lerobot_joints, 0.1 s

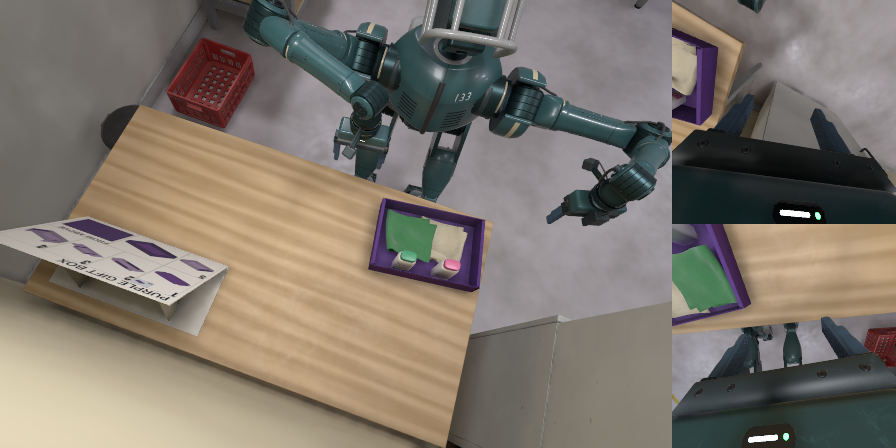R joints 142 41 -110 118 -53 85 64, 346 -142 1007, 9 2 -100, 9 -100 -1, 99. L joints 147 83 -116 113 -71 115 -132, 324 404 994, 1 0 -100, -26 96 0, 80. Torso joints 248. Base. Camera 853 -87 1883, -34 -6 -94, -31 95 5
{"right_j1.pos": 142.2, "right_j2.pos": 41.5, "right_j3.pos": -110.4, "right_j4.pos": 118.1, "right_j5.pos": -53.4, "right_j6.pos": 85.2, "right_j7.pos": 63.7, "right_grip.pos": 90, "left_j1.pos": 147.1, "left_j2.pos": 82.7, "left_j3.pos": -115.7, "left_j4.pos": 113.0, "left_j5.pos": -70.8, "left_j6.pos": 115.2, "left_j7.pos": -131.7, "left_grip.pos": 73, "t1.pos": 247.9, "forward.pos": 0.0, "left.pos": 0.0, "turn_left.pos": 0.0}

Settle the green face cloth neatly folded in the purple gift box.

{"right_j1.pos": 145.7, "right_j2.pos": 48.2, "right_j3.pos": -111.5, "right_j4.pos": 122.2, "right_j5.pos": -51.5, "right_j6.pos": 88.8, "right_j7.pos": 61.9, "right_grip.pos": 91, "left_j1.pos": 147.1, "left_j2.pos": 82.7, "left_j3.pos": -115.7, "left_j4.pos": 113.0, "left_j5.pos": -70.9, "left_j6.pos": 115.2, "left_j7.pos": -131.7, "left_grip.pos": 73, "t1.pos": 247.6, "forward.pos": 0.0, "left.pos": 0.0, "turn_left.pos": 0.0}
